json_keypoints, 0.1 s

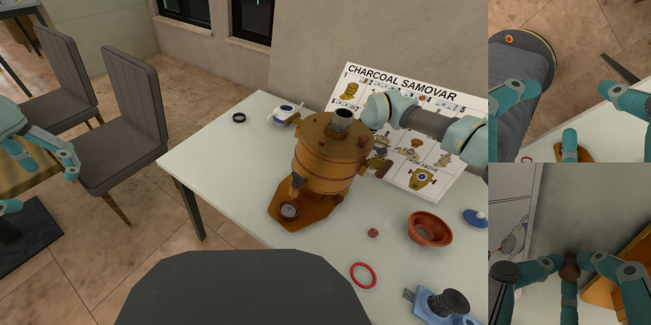R 600 -314 27, 11 22 -97, -64 76 10, 18, tips 0 -17 146, 15 9 146, -15 8 146. L 315 307 309, 0 0 -100, 70 72 0, 68, tips 0 42 146, 36 -21 146, -36 -21 147. Base. Camera 105 -2 571, 67 -1 -74, -2 -100 0
{"right": {"points": [587.2, -340.5, 142.9, 612.5, -328.4, 24.7, 588.2, -299.5, 28.5], "thumb": [0.0, -16.6, 145.8], "index": [14.8, 8.6, 145.8], "middle": [-15.2, 8.2, 146.1]}, "left": {"points": [314.4, 307.1, 429.5, 345.2, 338.6, 309.6, 284.0, 276.0, 309.4], "thumb": [0.0, 41.6, 146.0], "index": [36.3, -21.1, 146.2], "middle": [-36.2, -20.8, 146.5]}, "base": [0.0, 0.0, 0.000]}

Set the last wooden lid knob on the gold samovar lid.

{"right": {"points": [587.6, -344.6, 162.6, 608.9, -328.0, 45.1, 594.0, -310.2, 47.2], "thumb": [0.0, -4.2, 139.6], "index": [-0.1, 0.5, 137.9], "middle": [0.8, -0.8, 137.1]}, "left": {"points": [314.1, 307.5, 429.5, 345.1, 339.2, 309.6, 283.5, 276.1, 309.4], "thumb": [0.0, 41.4, 146.0], "index": [36.7, -21.2, 146.3], "middle": [-36.8, -20.9, 146.6]}, "base": [0.1, 0.1, 0.000]}
